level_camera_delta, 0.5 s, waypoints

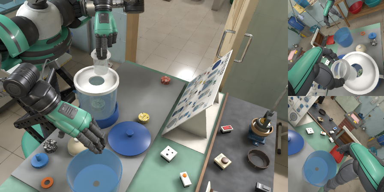R -125 531 397, 3 100 0, 98 -3 -17, 96, tips 15 -12 123, 21 106 124, 4 106 125, -13 107 122, -28 104 102. L -116 468 745, -1 100 1, -19 -1 98, 51, tips 15 -13 125, 24 -79 125, 6 -78 125, -10 -43 56, -22 -42 51. Base. Camera 800, 6 67 74, 100 -9 0

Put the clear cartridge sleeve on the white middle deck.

R500500501500500500500t500500500i500500500r500500500l500500500 L482527487499500500485t501482497i499510499m500508498r500501500l501500500 B500500500
